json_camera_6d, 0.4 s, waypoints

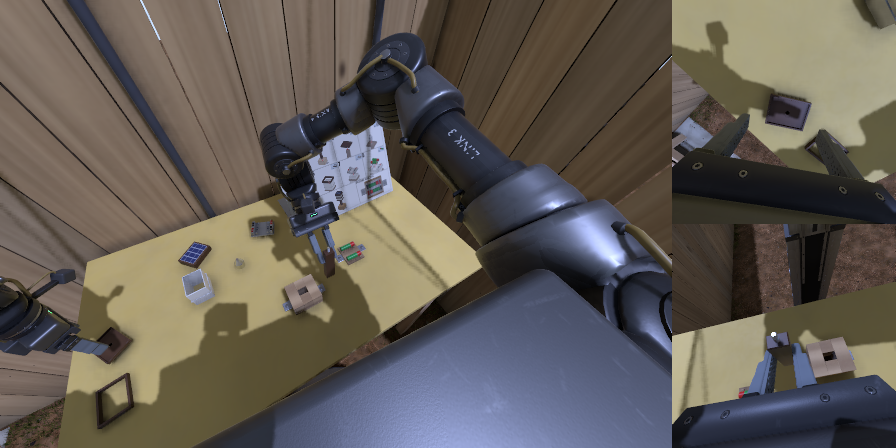R -22 77 550, 34 93 16, -87 37 -31, 23. L -551 249 492, 0 63 77, 91 32 -26, 92. Base. Camera 621, 0 -64 -77
{"right": {"position": [-0.022, 0.077, 0.550], "rotation": [0.344, 0.030, -0.938, -0.875, 0.374, -0.308], "gripper": 0.023}, "left": {"position": [-0.551, 0.249, 0.492], "rotation": [0.408, -0.706, 0.578, 0.913, 0.318, -0.256], "gripper": 0.092}, "base": [0.000, 0.000, 0.000]}

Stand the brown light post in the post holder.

{"right": {"position": [-0.077, 0.103, 0.536], "rotation": [0.346, 0.030, -0.938, -0.874, 0.374, -0.310], "gripper": 0.000}, "left": {"position": [-0.551, 0.249, 0.492], "rotation": [0.409, -0.706, 0.578, 0.913, 0.319, -0.256], "gripper": 0.092}, "base": [0.000, 0.000, 0.000]}
